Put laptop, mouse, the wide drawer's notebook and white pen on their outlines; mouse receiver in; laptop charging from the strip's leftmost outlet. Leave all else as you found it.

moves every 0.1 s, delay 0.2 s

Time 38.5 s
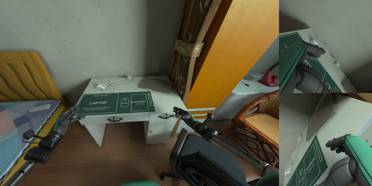C540 R563627354409502542540534585096t515488623i521606624m504606625r487607622l472604602e614578243 L415602336569499573572494431096t515512623i521394624m504394625r487393622l472396602e400584203 E496538

hold
Lt505497501i501496499m500499500
Lt529479502i504484493m500489498r499496499
Lt553446491i509470481m501475493r497484493l495495497
Lt550418470i511465473m501463484r494474487l489491494
Lt528425464i509476479m502466481r492468478l486485487
Lt503452473m501477482r493475479l487487486
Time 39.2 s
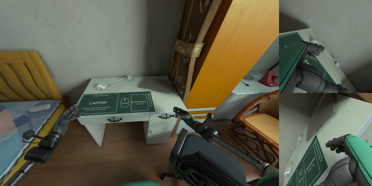C540 R563627354409502542540534585096t515488623i521606624m504606625r487607622l472604602e614578243 L415602336569499573572494431090t558479622i527374614m504376621r486383618l469393601e400584203 E496538

Lt494478487i502495493m501488487r495485485l489492489
Lt493490495m500494493
Lt496495497l496497495
Rt505503501i501504499m500501500
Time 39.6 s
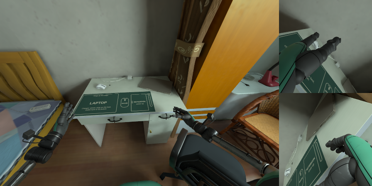C540 R563627354409502542540534585096t515488623i521606624m504606625r487607622l472604602e614578243 L415602336569499573572494431049t572416589i534356596m506347603r477353594l454381589e400584203 E496538

Rt529521502i504516492m500511498r499504499 Ll499496495
Rt553554491i508527484m501525493r497517493l495505497 Ll499496495
Rt550582470i511532476m501542479r493530483l488511492 Ll499496495
Rt528575464i509527475m502538475r492531479l483516484
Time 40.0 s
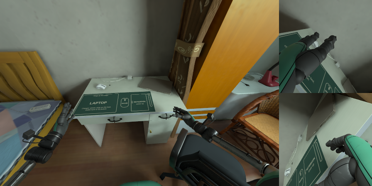C540 R563627354409502542540534585096t533499625i523613621m504613625r487609621l472604602e614578243 L415602336569499573572494431048t568412587i534357597m506343598r477353595l452379586e400584203 E496538

Rt503548473r493524479l486515483
Rt494523485i503509489m501509490l490509487
Rt494510495
Rt497505497i501503496m500498503r500499501 Li500498497m500501501r500499499
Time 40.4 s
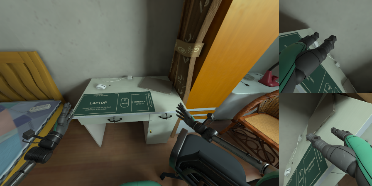C540 R563627354409502542540534585053t573581590i533642598m506655600r478645597l455621587e614578243 L415602336569499573572494431048t568412587i534357597m506343598r477353595l451376582e400584203 E496538

R498490505498501499500i499496504m500491510r501493508l500498502 L510494508497502499500i500503503m500506507r501505505l501505506
R496476513495502497500i498490510m500485515r501487513l501494507 L525484522493504497500i499508508m500512513r502510511l502509510
R495464520493502495500i499491509m500488512r501488512l501494506 L536476532489505495500i499507507m500514514r501510511
R494462522493502495500i499494505r500494506l501494505 L539475534488506495500i499506505m500506506r501506506l501504504
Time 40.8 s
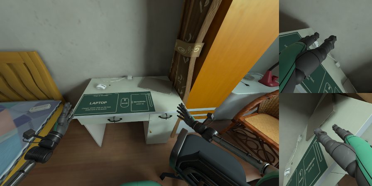C540 R563625356410504543541535584044t569588586i534642599m506651605r478643599l452619588e616575244 L418601338570500571571492430044t568412587i533360600m506346602r477356598l451379585e399584206 E496538

R493462522493502495500t499500500i501506493m500497503r500498502l499503497 L538475534488506495500i500497497m500505504r500504503l501504504
R493462521493502495500t498501500i500503497m500493505r501494505l501497502 L538475534488506496500i500497496r500503502
R495461521493503494500t496502499i500497502m500486509r502487508l503492506 L538475533488506496500i501497496r500503502
R496462520493503494500t495503499i499491506m500481511r502483510l504488509 L539476533488507496500i501497497e497493553
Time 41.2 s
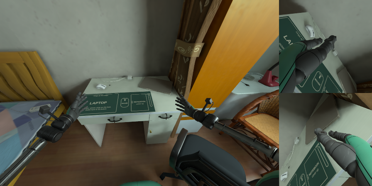C540 R560610364412515544546541579034t568588586i533634607m506641614r478634608l453616592e622562252 L434591352576506565564474427035t568412587i532368609m506357612r479365607l453386593e395584223 E496538

R495462520492503495500t495503499i499494504m500481509r502484508l503490507e502472520 L539476534488506495500e502493555
R494461521492502495500t504498501i501505495m500513491r499511493l498505496 L538475535488506495500i500497496e510494556
R493462521493502495500i501508493 L538475535488506495500i500497497
R493461521493502495500i501508493m500518489 L539475534488506496500
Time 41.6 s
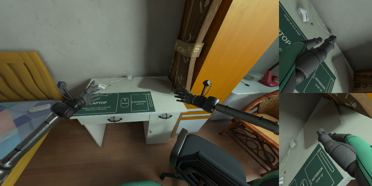C540 R558595373415527546553545572016t563591585i531623615m506620626r481616619l457603601e623550261 L450581366582510557555458428035t568412587i533367608m506359614r479367609l453388595e396582245 E496538

R492462521493502495500 L539476534488506496500i501493493m500503502r501502502l500499499
R493461521493502495500 L539475534488506495500t498498499i501497496m500507505r501506505l501502501
R493461521493502495500 L539475534488506495500t497497499i500502501m500513509r502511507l502505503
R493462521492503495500 L539475534488506495500t495496498i499506504m500517510r502514508l502508505
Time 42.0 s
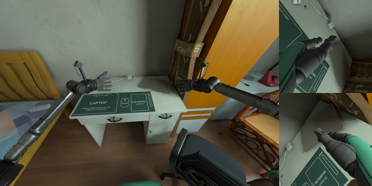C540 R555580382419538545558548565032t569588587i532629611m506641614r479633609l454612595e619548270 L466571380587513547545442432035t568412587i533365606m506360615r479368610l454387594e407578268 E496538

R495471515494502496500 L529481525492505497500t502501501i500499499m500493495r499494495l499498499
R497486507 L514491512496502499500
hold
hold
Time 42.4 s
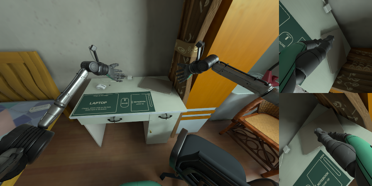C540 R553567388423547543563550559032t569588587i532629611m506641614r479633609l454612594e614546278 L480563391592514537536430438027t567410586i532370610m506367620r480374614l454391597e419570282 E496538

hold
hold
L500500500
R501500501
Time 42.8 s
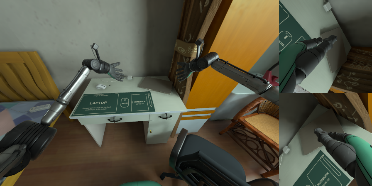C540 R553567389423547543563550559032t569588587i532629611m506641614r479633609l454612594e614546279 L480562391592514538536430438034t569412587i532368609m506359614r479367609l454388595e419570282 E496538

hold
hold
hold
hold
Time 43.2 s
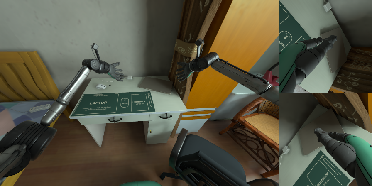C540 R553567389423547543563550559032t569588587i532629611m506641614r479633609l454612594e614546278 L480562391591514538536430438034t569412587i532368608m506359614r479367609l454388595e419570282 E496538

B501501500
B505505497
B513513492
B523522486
B530528482
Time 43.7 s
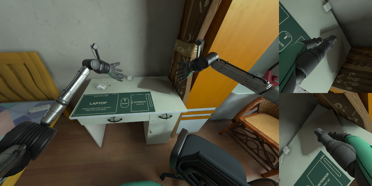C540 R553567389423546543563550559032t569588587i532629611m506641614r479633609l454612594e613546279 L480562391591514538537431438034t569412587i532367608m506359614r479367609l454388595e418570282 E496537

R495502504 B533532480
B534532480
B531530481
B526524484
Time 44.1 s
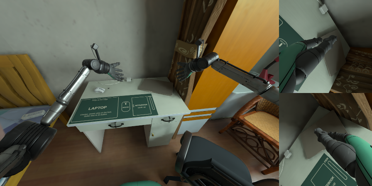C540 R553567389423547543563550559032t569588587i532629611m506641614r479633609l454612594e615546278 L480563391591514538536430438034t569412587i532367608m506359614r479367609l454388595e419570281 E496538

Li500499498 B518517488
hold
B504502497
B506502496
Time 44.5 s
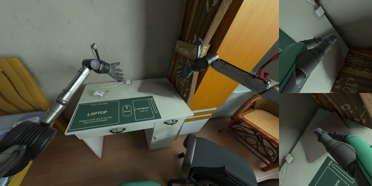C540 R554568389423547543563550559032t569588587i532629611m506641614r479633609l454612594e615546277 L480563391592514538536430438033t569412587i532369609m506359614r479367609l454388595e420570281 E496538

B512504492
B518506489
B524507486
B530509482
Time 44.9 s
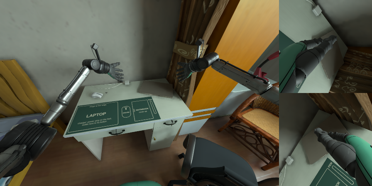C540 R553567389423546543563550559032t569588587i532629611m506641614r479633609l454612594e613546279 L480562391591514538536431438033t569412587i532369610m506359614r479367609l454388595e418570283 E496537

B533510480
B536510478
B537511476
B539511475
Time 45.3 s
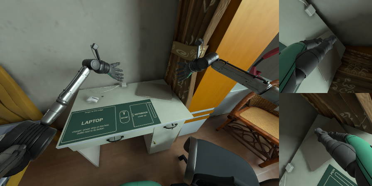C540 R553567389423547543563550559032t569588587i532629611m506641614r479633609l454612594e614546278 L480562391591514538536430438033t569412587i532369610m506359614r479367609l454388595e419570282 E496538

B540512475
B541511475
B540511475
B537511477
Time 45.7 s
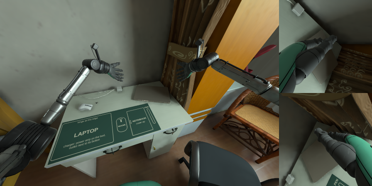C540 R553567389423547543563550559032t569588587i532629611m506641614r479633609l454612594e614546278 L480562391591514538536430438033t569412587i532369610m506359614r479367609l454388595e419570282 E496538

B534510479
B530509481
B526508483
B521507487
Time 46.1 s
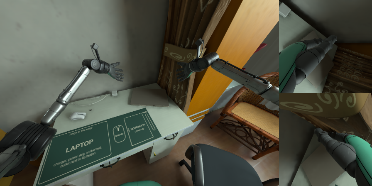C540 R553567389423547543563550559032t569588587i532629611m506641614r479633609l454612594e614546278 L480563391591514538536430438033t569412587i532369610m506359614r479367609l454388595e419570282 E496538

B516505490
B510503494
hold
hold
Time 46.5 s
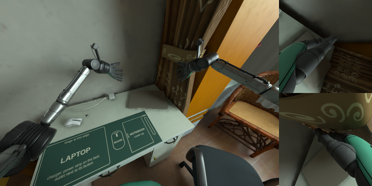C540 R553568389423547543563550559032t569588587i532629611m506641614r479633609l454612594e614546278 L480563391591514538536430438033t569412587i532369610m506359614r479367609l454388595e419570281 E496538

hold
hold
R500501501 L500501501
R499506501e499510501 L500506502e504508500
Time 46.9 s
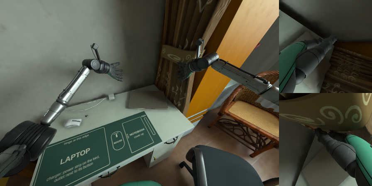C540 R553567389423546543563550559032t569588587i532629611m506641614r479633609l454612594e614546279 L480562391591514538536430438033t569412587i532369610m506359614r479367609l454388595e419570282 E496538

R499512501e497522501 L500512501e508518501
R500519500e497532502 L500519500e509528501
R500523500e497536502 L500523500500500500500e508532501
R500528500499500500500e497538502 L501528500e508534501
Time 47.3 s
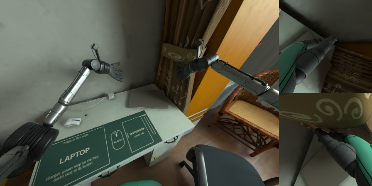C541 R553568388423547543563550559032t569588587i532629611m506641614r479633609l454612594e613549278 L480563390591514538536430438033t569412587i532369610m506359614r479367609l454388595e421573281 E496538

R499526501e498535502 L500526501e506532501
R499523501e499531502 L500522500e505530502
R500519500e500529502 L500519499e503528503
R500519499e500529502 L500519499e503528503
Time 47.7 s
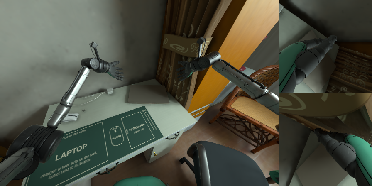C542 R554569385423547543563551558032t569588587i532629611m506641614r479633609l454612594e612554275 L480565387591514538536430439033t569412587i532369610m506359614r479367609l454388595e424576278 E496538

R500520500e500529502 L500520500e504528503
R500521500e500529502 L500521500e504528503
R500521500e500529502 L500520500e504528504
R500521500e499530503 L500521500e504529504
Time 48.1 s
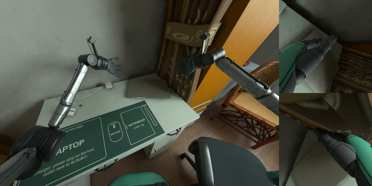C545 R554568381423547543563551558032t569588587i532629611m506641614r479633609l454612594e613556272 L481563383591514538536430438033t569412587i532369610m506359614r479367609l454388595e426578275 E496538

R499520499e499531503 L501519500e504529504
R499519499i500502497e499532503 L500519500e505529504
R499518499e498533504 L500517499e506530505
R500514499e497533505 L500513499e507529507
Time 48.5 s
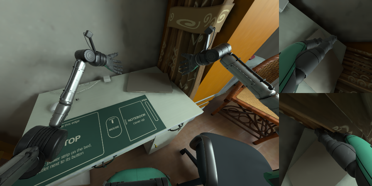C547 R554566377423547543564550558032t569588587i532629611m506641614r479633609l454612594e613558269 L481561379591514538536430438033t569412587i532369610m506359614r479367609l454388595e428579273 E496538

R500506500501500500500e496527505 L500506499e507522507
R500499500e496516503 L501499499e507510504
hold
hold
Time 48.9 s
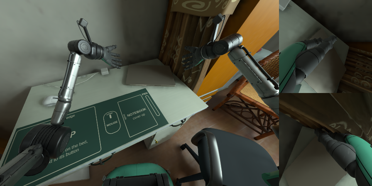C549 R555560372423547544564550559032t569588587i532629611m506641614r479633609l454612594e612560266 L482556375592514538536430439033t569412587i532369609m506359614r479367609l454388595e431579271 E496538

hold
hold
E503498
E515492
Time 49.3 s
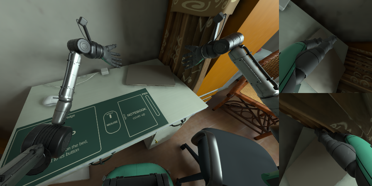C549 R555561373423547544564550559032t569588587i532629611m506641614r479633609l454612594e611560267 L482556375592514538536430438033t569412587i532369609m506359614r479367609l454388595e431579271 E496538

E526486
E527486
hold
hold
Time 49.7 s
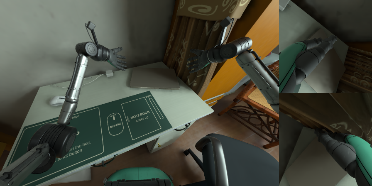C546 R567562367427547550568550553032t569588587i532629611m506641614r479633609l454612594e614561257 L494557376594514530531430435033t569412587i532369609m506359614r479367609l454388595e435580277 E501535

hold
hold
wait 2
R500503502 L500502503
R503514518500499500500 L503514517e495493505
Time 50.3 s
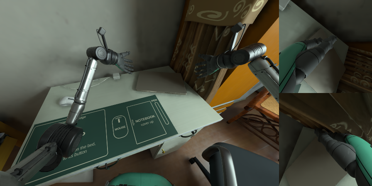C546 R570562365428547551569550552032t569588587i532629611m506641614r479633609l454612594e615562254 L497557376595514528529430435033t569412587i532369609m506359614r479367609l454388595e436580278 E502534

R506526535 L506526532500499500500e497488511
R507533545500498500500 L506535542500498500500e500483515
R507535545 L506536542e504481517
R507535538500499500500 L505536535e502481515
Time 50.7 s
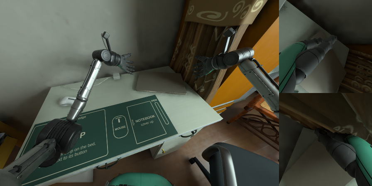C546 R572570377427547550568550553032t569588587i532629611m506641614r479633609l454612594e609564261 L499566386595514528530430435033t569412587i532369609m506359614r479367609l454388595e436576282 E502534

R505537528i501509492m500498501 L503537525500498500500e502485511
R503537515t499500500i501506494m500495504r500497502l501498502 L500537515e503494504
R501535505i501502497m500491506r500494504l501496503 L499534506e504502499
R501524500t498501500i500497501m500489507r501492506l502495504 L500523500e503505497
